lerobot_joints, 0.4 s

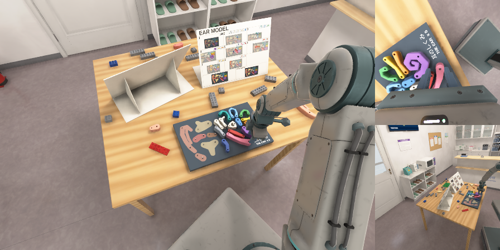R joints -39 44 0 110 -2 27 88, 437 297 72, 1 -1 -100, -74 -68 0, 34. Torso joints 521. Base. Head 48 58. Camera -31 201 788, 35 39 -85, 74 -67 0
{"j1.pos": -38.5, "j2.pos": 43.6, "j3.pos": 0.2, "j4.pos": 109.7, "j5.pos": -2.5, "j6.pos": 26.7, "j7.pos": 88.4, "grip.pos": 31, "t1.pos": 520.9, "forward.pos": 0.0, "left.pos": 0.0, "turn_left.pos": 0.0, "pan.pos": 48.0, "tilt.pos": 58.0}

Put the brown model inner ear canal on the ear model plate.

{"j1.pos": -30.7, "j2.pos": 48.5, "j3.pos": 5.6, "j4.pos": 94.5, "j5.pos": -12.8, "j6.pos": 35.9, "j7.pos": 63.6, "grip.pos": 37, "t1.pos": 520.9, "forward.pos": 0.0, "left.pos": 0.0, "turn_left.pos": 0.0, "pan.pos": 47.8, "tilt.pos": 58.0}
